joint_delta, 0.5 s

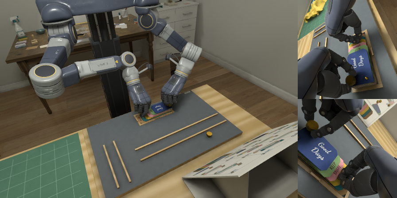R joints 14 77 -103 110 37 -89 91, 411 3 45, 0 -10 -99, 99 14 -1, 0, tips 15 41 124, 23 48 125, 6 49 125, -10 43 58, -22 40 53. L joints 55 51 -73 102 75 -81 -37, 433 123 66, 0 -1 -100, -28 96 -1, 1, tips 3 -34 125, 27 -57 127, 7 -45 69, -10 -41 62, -22 -41 56. Torso joints 530. Base. Camera 955 -198 571, -73 31 -61, 44 90 -6

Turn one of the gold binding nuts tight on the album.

R499496493496498504500500t501506498i499500499m500498499r500500500l500500500 L499500500498500500499513t511509499i490492499m500500500r500500500l501500499 B500500500
